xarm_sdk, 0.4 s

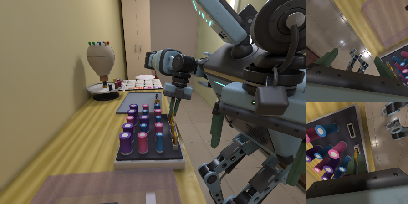R 387 -63 117, 22 5 -97, -94 26 -20, 7. L 404 331 219, 0 0 -100, 47 -88 0, 110. Base. Camera 619 498 414, -23 -90 -38, -97 26 -2
right.set_servo_cartesian([386.9, -63.0, 116.7, -168.4, 6.1, -104.2])
right.set_gripper_position(51)
left.set_servo_cartesian([403.7, 331.0, 219.5, 180.0, -0.3, 28.3])
left.set_gripper_position(850)
base.move(0.0, 0.0, 0.0)

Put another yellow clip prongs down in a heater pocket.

right.set_servo_cartesian([383.6, -67.0, 110.9, -169.1, 5.8, -104.3])
right.set_gripper_position(0)
left.set_servo_cartesian([403.7, 331.0, 219.4, 180.0, -0.3, 28.3])
base.move(0.1, 0.1, 0.0)
